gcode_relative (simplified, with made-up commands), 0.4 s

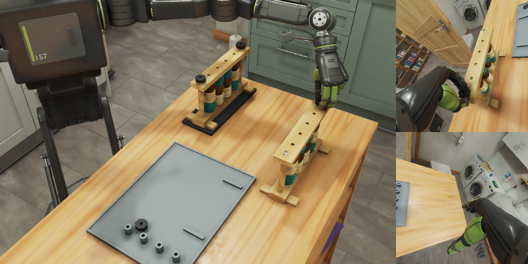R 580 -179 341, 0 0 -100, 100 0 0, 96, tips 15 -12 123, 21 106 124, 4 106 125, -13 107 122, -28 104 102. L 487 682 182, 0 0 -100, -99 15 0, 26, tips 15 -25 124, 24 -66 126, 7 -66 125, -10 -43 56, -22 -42 51. Base. Camera 1302 26 938, -71 24 -66, 34 94 -2

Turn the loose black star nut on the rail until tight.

T2 G91 G1 X-0.1 Y0.3 Z0.0 A-0.1 B0.0 C2.0 S25.5
T2 M100 (thumb) -1.0 13.4 2.9
T2 M100 (index) 1.1 -9.6 2.6
T2 M100 (middle) 0.0 -6.5 1.9
